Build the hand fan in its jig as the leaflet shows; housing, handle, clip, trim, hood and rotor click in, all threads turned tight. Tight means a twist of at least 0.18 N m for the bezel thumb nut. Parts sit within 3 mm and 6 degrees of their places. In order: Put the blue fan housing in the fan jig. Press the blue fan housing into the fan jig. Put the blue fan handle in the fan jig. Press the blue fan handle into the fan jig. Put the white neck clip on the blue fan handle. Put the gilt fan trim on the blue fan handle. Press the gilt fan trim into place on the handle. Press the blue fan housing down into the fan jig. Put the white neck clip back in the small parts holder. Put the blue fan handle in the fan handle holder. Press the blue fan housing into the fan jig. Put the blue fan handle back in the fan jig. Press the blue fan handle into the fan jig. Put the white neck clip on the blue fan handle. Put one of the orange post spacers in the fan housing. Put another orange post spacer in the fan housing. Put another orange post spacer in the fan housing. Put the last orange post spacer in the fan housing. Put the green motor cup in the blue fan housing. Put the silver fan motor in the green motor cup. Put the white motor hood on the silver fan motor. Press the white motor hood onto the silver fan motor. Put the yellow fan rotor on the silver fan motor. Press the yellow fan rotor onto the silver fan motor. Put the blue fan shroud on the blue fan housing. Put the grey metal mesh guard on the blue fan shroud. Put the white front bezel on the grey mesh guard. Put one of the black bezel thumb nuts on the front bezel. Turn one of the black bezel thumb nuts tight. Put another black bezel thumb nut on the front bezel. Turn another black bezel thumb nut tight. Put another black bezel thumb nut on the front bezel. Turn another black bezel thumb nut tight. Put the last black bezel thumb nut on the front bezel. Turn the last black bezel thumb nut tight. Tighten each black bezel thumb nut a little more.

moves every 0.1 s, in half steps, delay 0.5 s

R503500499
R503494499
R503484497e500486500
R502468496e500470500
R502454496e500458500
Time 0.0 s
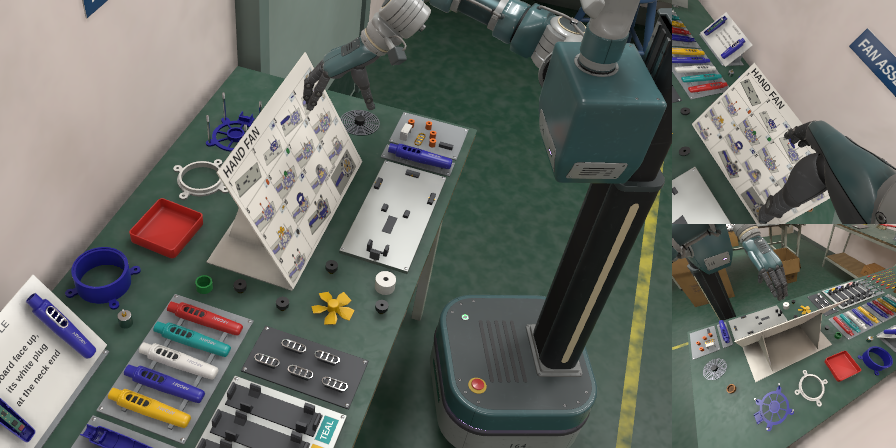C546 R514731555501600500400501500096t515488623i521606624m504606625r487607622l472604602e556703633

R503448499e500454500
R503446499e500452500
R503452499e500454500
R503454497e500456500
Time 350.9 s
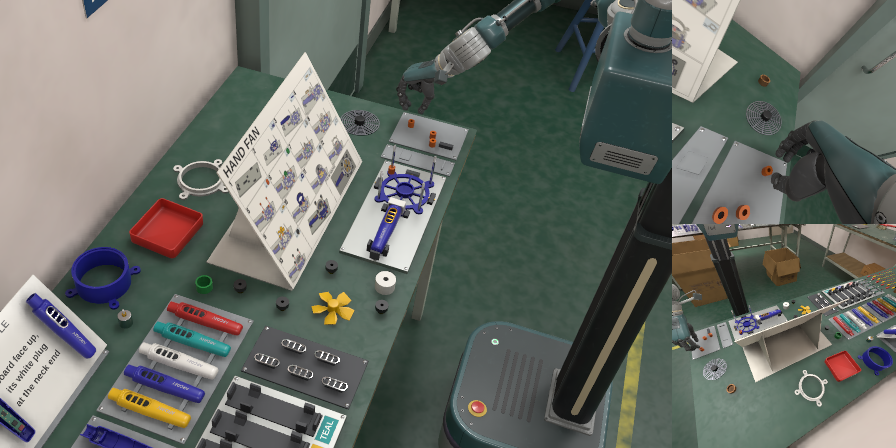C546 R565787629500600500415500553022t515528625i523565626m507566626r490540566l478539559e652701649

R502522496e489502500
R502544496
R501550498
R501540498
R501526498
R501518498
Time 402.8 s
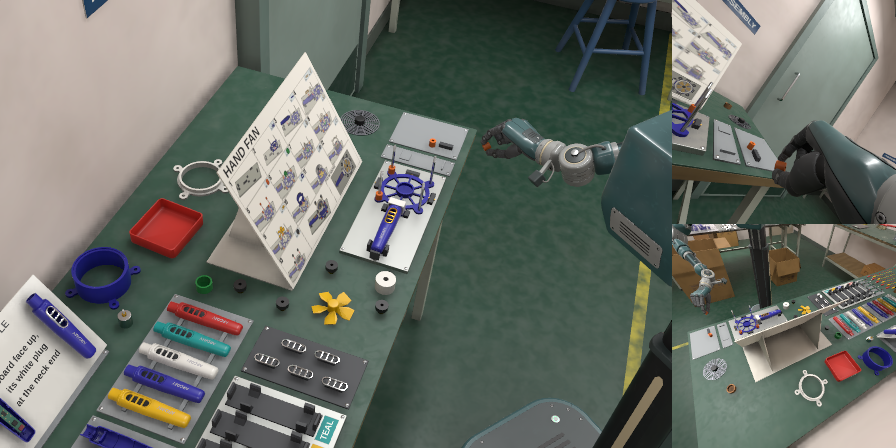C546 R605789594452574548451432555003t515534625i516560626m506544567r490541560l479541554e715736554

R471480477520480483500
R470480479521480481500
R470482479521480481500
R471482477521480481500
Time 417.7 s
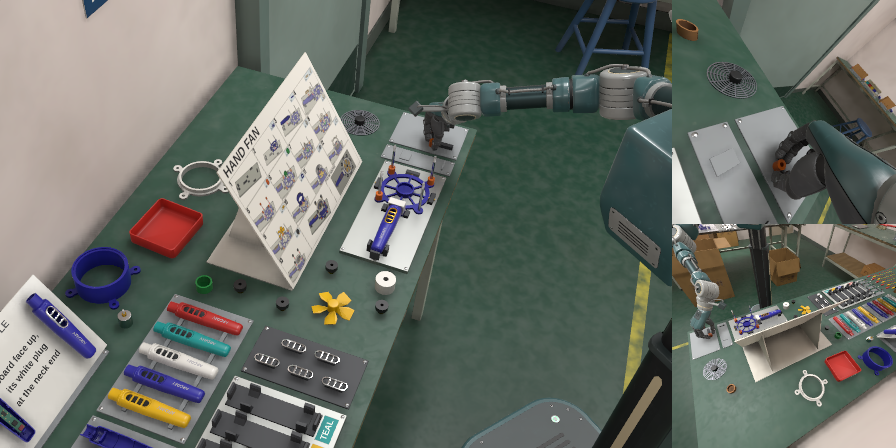C546 R576799611500600500485500599016t515531625i524562625m506562626r490540566l479539560e658727565

Rt501512496i499497498m500497497r500500497l501500497
Rt501510497
R499488497i499495498r500500497l501501497
R499472497r500500497l501501497
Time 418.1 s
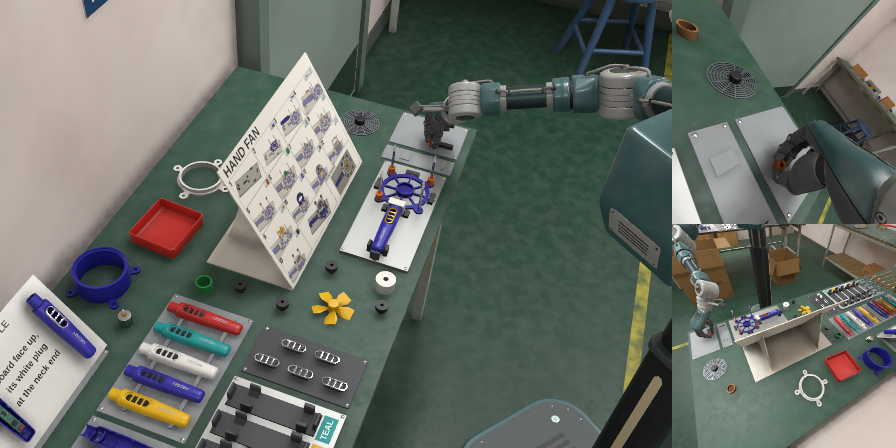C546 R576799611500600500485500599009t515534625i524558626m506557626r490540566l479539560e658727565

R498450490m500496499
R496430472500498500500i499495499r500501497l500500498
R489424448500496500500
R482434423500494500500r500501497l500500498e504478510
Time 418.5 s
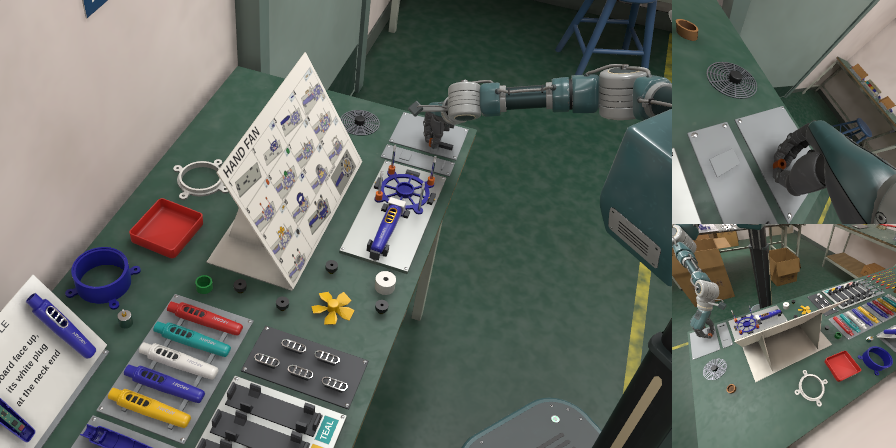C546 R576799611500600500486500599007t515536624i524558625m506558625r490540564l479539557e657727565

R478448404500492500500
R475454399500490500500
R476456397498490499500r500501498l500501499
R476456397499492497500
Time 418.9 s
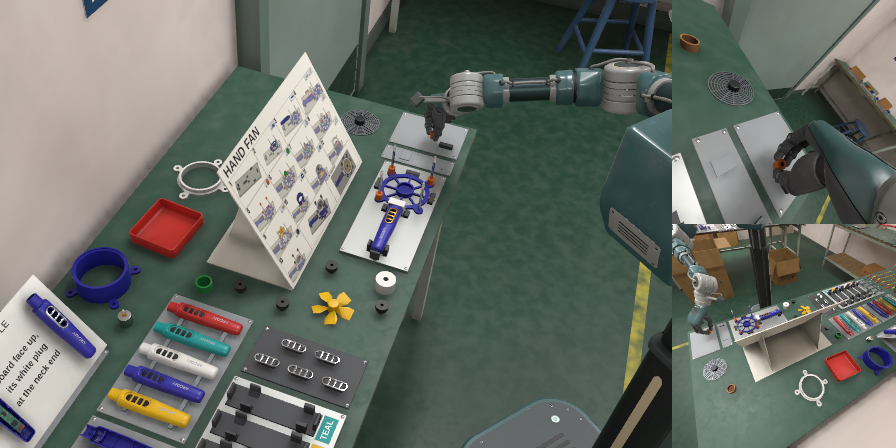C546 R575790608500600500485500599007t515536624i524558625m506558625r490540560l479540554e660724567

R476456397501492498500e466492492
R476458397500490500500e463490491
R478466397500490500500e460496487
R476480397498492499500e454504481
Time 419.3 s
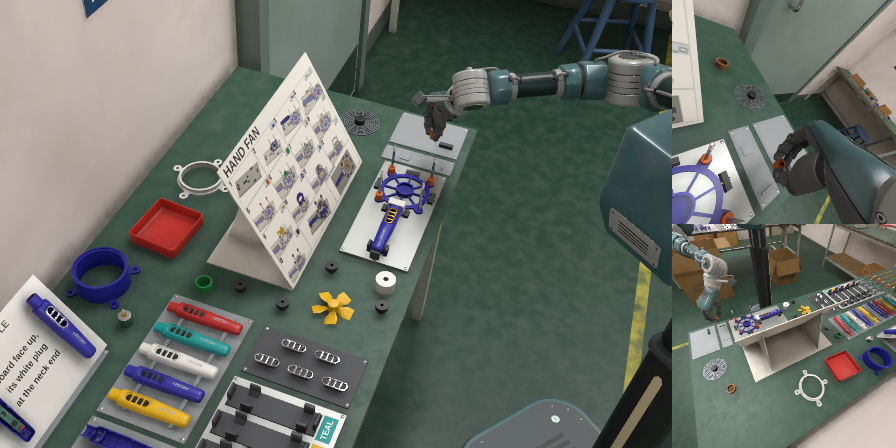C546 R571778591499600501480499598007t515536624i524558626m506558626r490541558l479540552e660721568

R480504413498494499500
R487530443500496500500
R495540472
R498534490500498500500
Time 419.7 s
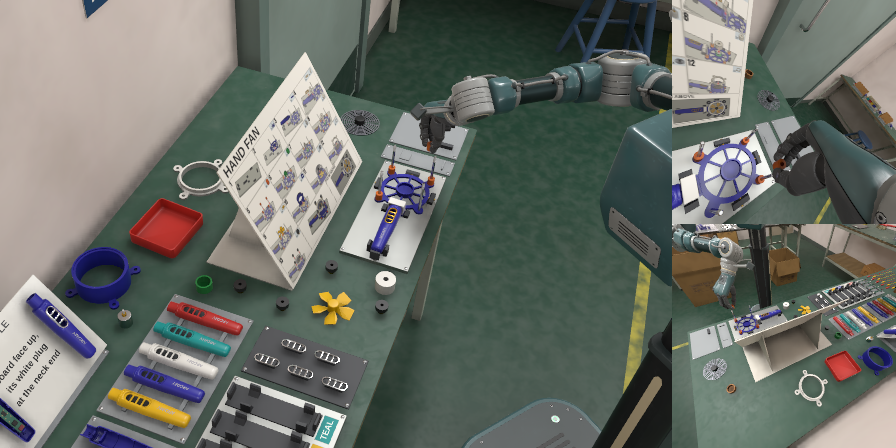C546 R566769570500600501474499596007t515536624i524558626m506558626r490542556l478541552e654720567

R499520497
hold
hold
hold
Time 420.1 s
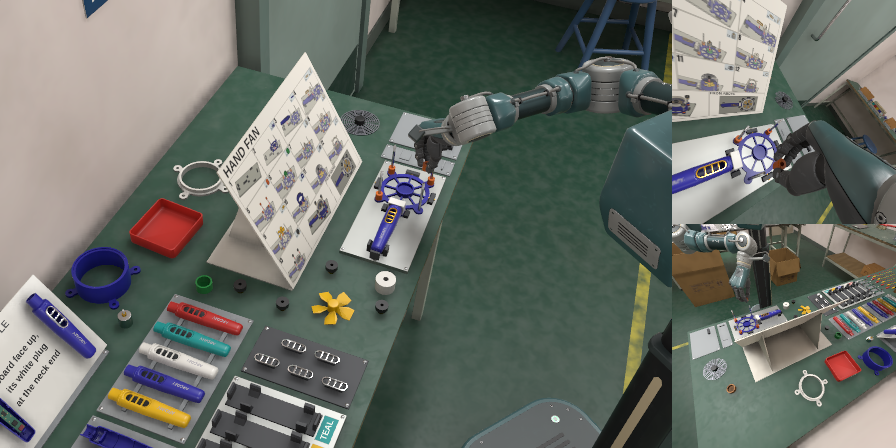C546 R562769553500600500469500595007t515536624i524558626m506558626r490542556l478541552e646723563

hold
hold
R501502498501500503500
R502506496502500505500
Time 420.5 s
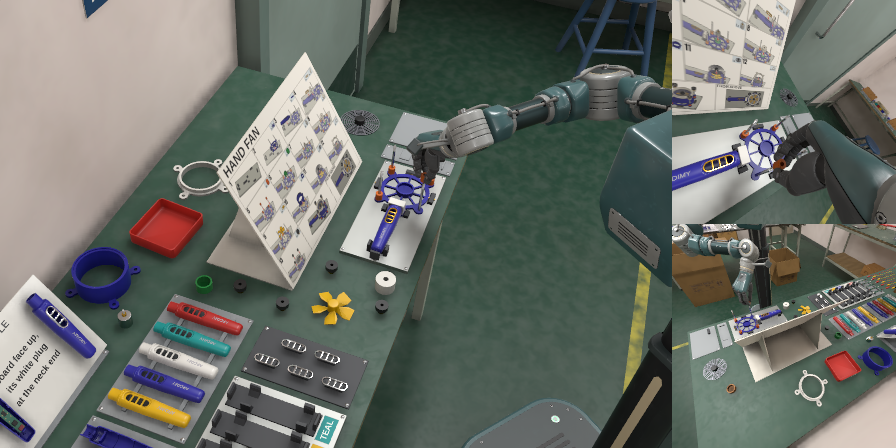C546 R562774552500600500468500595007t515536624i524558626m506558626r490542556l478541552e646725562

R503510497502500505500
R503514497503500503500
R501522498
R499534497
R499546497e501514492
R501556498e502518490
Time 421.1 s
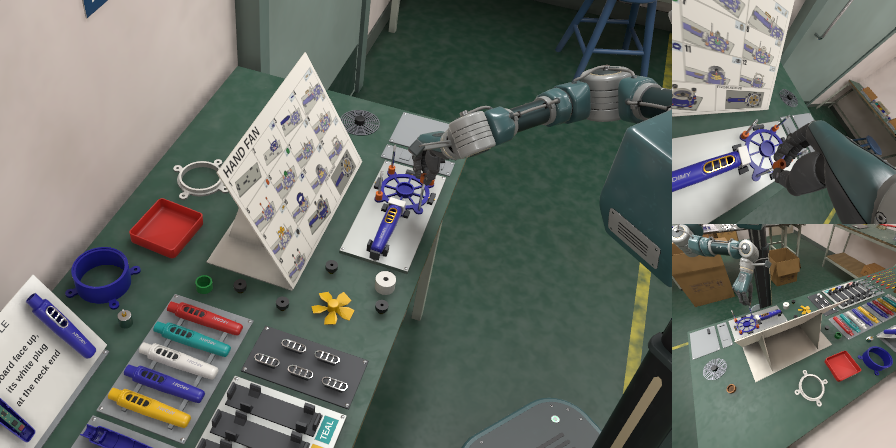C546 R562775552498600501468498595007t515536624i524558626m506558626r490542556l478541552e647726562

R499556497e503520488
R499554497t502509498i498494498m500495498r500501499l500501499e503522488
R501542498
R502530496
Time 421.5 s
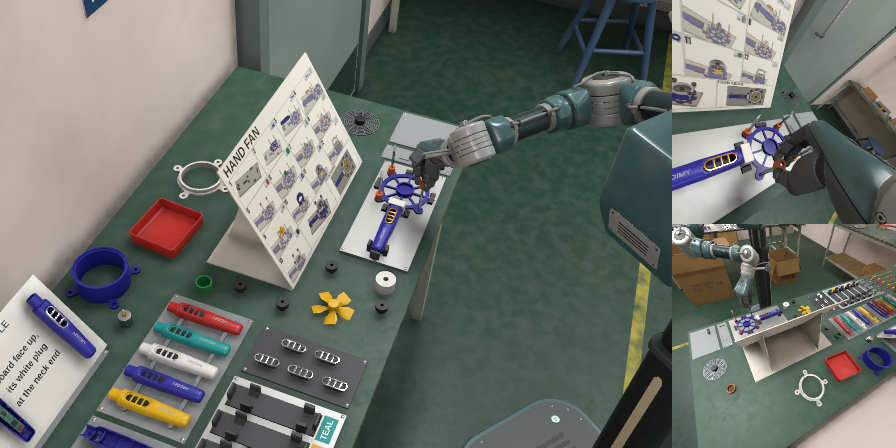C546 R562781552497600502468497595007t515536624i524558626m506558626r490542556l478541552e648728561

R499518497
R499514497
hold
hold
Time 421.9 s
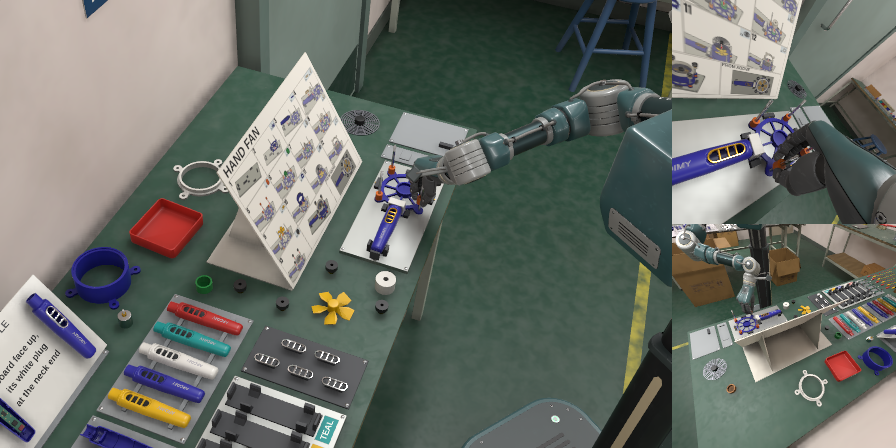C546 R562792552497600502468497595007t516535625i524558626m506557625r490542556l478542551e648732559

hold
hold
hold
Rt501505498i500497499m500498499
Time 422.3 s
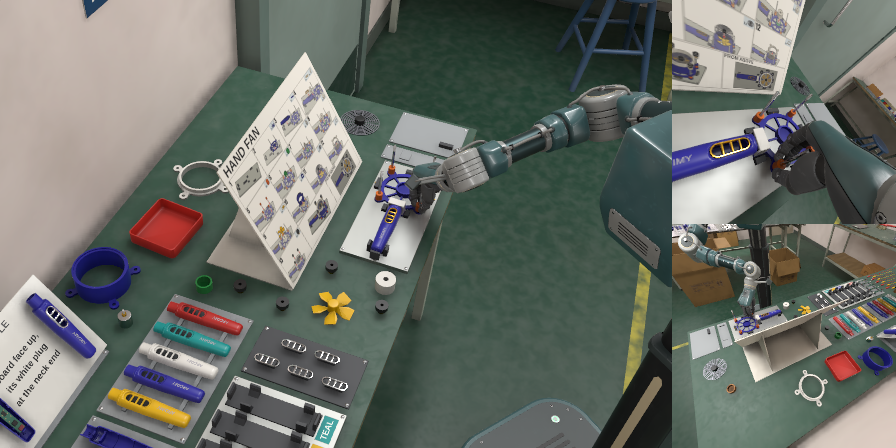C546 R562796552497600502468497595007t516535625i524558626m506557625r490543556l478542551e648734557

Rt500501500i500499500m500499500
Rt500499500i500501500m500501500
Rt500499500i499502500m500502500
Rt500498500i499503500m500503500
Rt500497500i500503500m500503500
Rt500496500i500504500m500505500r500499504l501499503
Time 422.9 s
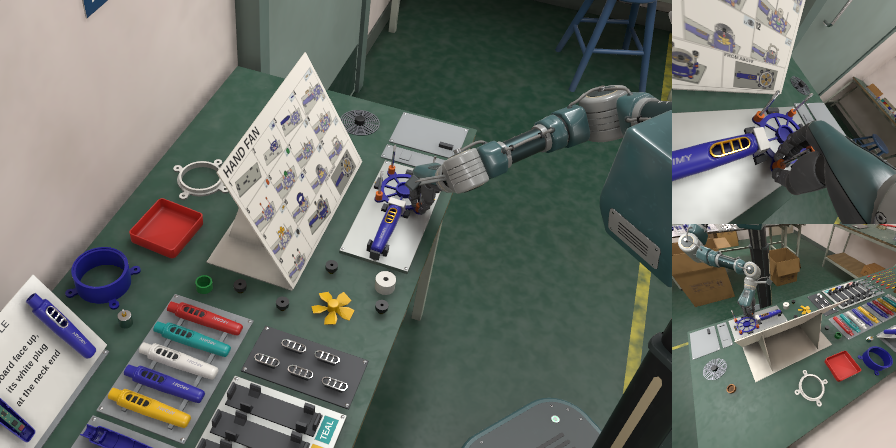C546 R562796552497600502468497595007t516535625i524558626m507557625r490543556l478542551e648734557

Rl500499503
Rt499499500i500501500m500502500r500498507l501498506
Rr500499504l500499504
Rl500500503
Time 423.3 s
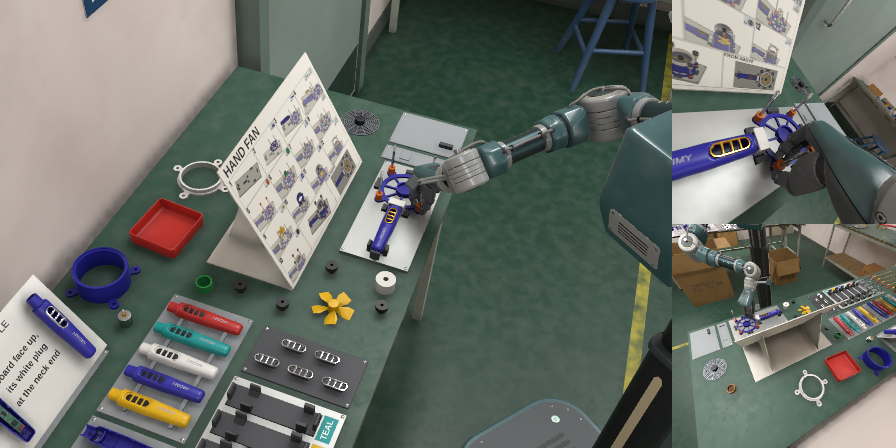C546 R562796552497600502468497595012t516533625i523560626m507559626r490543556l478542551e648734557

Rr500500502l500500502
hold
Rr500500502
Rr500500502l501500501
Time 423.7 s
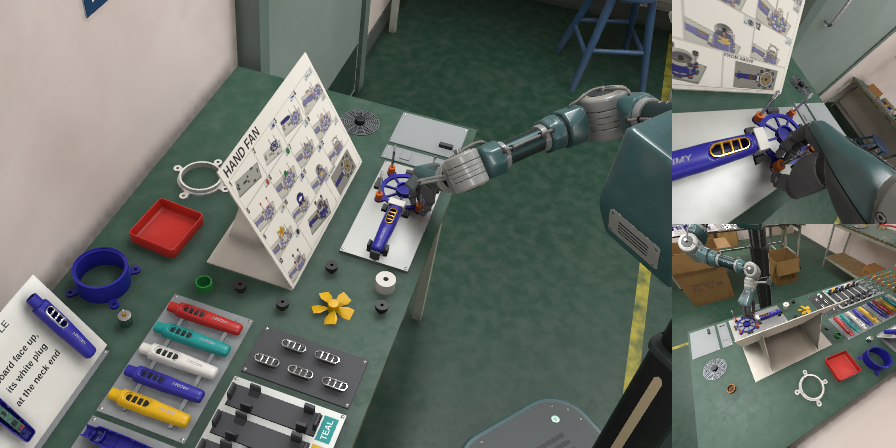C546 R562796552497600502468497595019t516529625i523564626m507564626r490541560l478540554e648734557

R499486497t500497500i500504500m500504500
R501460498t500491500i500510500m500510500
R504432502500504500500t500489500i500512500m500512500l500499501e499470517
R508410508500508500500m500508500e499460523
R515402517500516500500t500496499e501460524
R523404527498524499500e504466521
